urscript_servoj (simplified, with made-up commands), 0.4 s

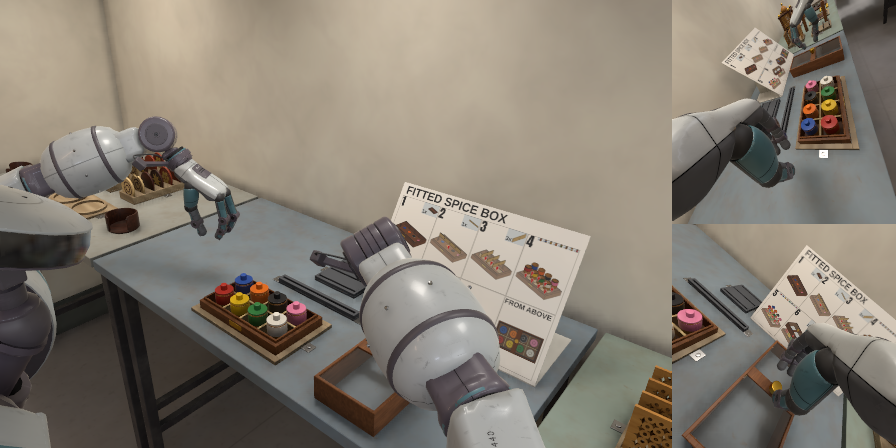R joints 129 36 -82 113 68 -72 49, 732 28 917, 0 0 -100, 86 51 0, 36, tips 21 30 153, 33 86 155, 9 86 154. L joints -13 82 68 110 109 -75 -29, 577 537 945, 0 0 -100, -74 67 0, 25, tips 21 -35 153, 30 -80 155, 6 -80 155. Torso joints 254. Base. Camera 238 -608 1511, 47 77 -43, 86 -51 1
right: servoj([2.2522, 0.6335, -1.4345, 1.9706, 1.1789, -1.2608, 0.8521])
right: rq_move(179)
right: set_thumb([0.021, 0.030, 0.153])
right: set_index([0.033, 0.086, 0.155])
right: set_middle([0.009, 0.086, 0.154])
left: servoj([-0.2281, 1.4328, 1.1857, 1.9143, 1.8956, -1.3117, -0.5046])
left: rq_move(202)
left: set_thumb([0.021, -0.035, 0.153])
left: set_index([0.030, -0.080, 0.155])
left: set_middle([0.006, -0.080, 0.155])
set_torso([0.254])
set_base([0.000, 0.000, 0.0000])

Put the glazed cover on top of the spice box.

right: servoj([2.2409, 0.6394, -1.4391, 1.9714, 1.1648, -1.2535, 0.8485])
right: rq_move(178)
right: set_thumb([0.022, 0.030, 0.153])
left: rq_move(203)
left: set_thumb([0.022, -0.035, 0.153])
left: set_index([0.030, -0.081, 0.155])
set_base([0.000, 0.000, -0.0001])
